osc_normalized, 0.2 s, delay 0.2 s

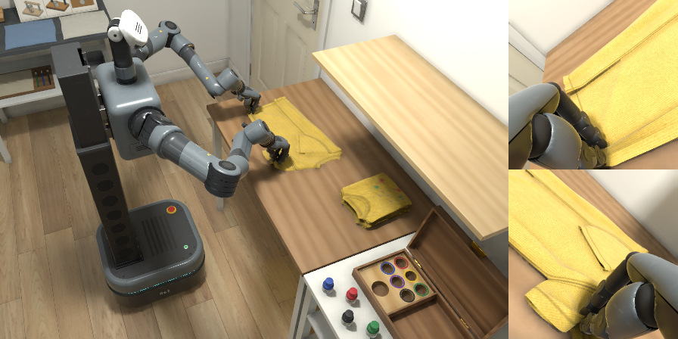R 530 -201 32, -2 0 -100, 99 16 -2, 0, tips 16 40 124, 24 53 126, 6 52 125, -13 48 121. L 561 110 23, 0 -1 -100, -99 -16 0, 0, tips 16 -38 124, 24 -51 125, 6 -51 125, -13 -48 121. Base. Camera -90 -1329 1300, 29 63 -72, 92 -40 3

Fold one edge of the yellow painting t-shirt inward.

[0.042, 0.003, 0.075, 0.000, 0.000, 0.000, 1.00, 0.000, 0.000, 0.000, 0.000, 0.000, 0.000, 0.000, 0.000, 0.000, 0.000, 0.000, 0.000, 0.011, 0.001, 0.028, 0.000, 0.000, 0.000, 1.00, 0.000, 0.000, 0.000, 0.000, 0.000, 0.000, 0.000, 0.000, 0.000, 0.000, 0.000, 0.000, 0.000, 0.000, 0.000]
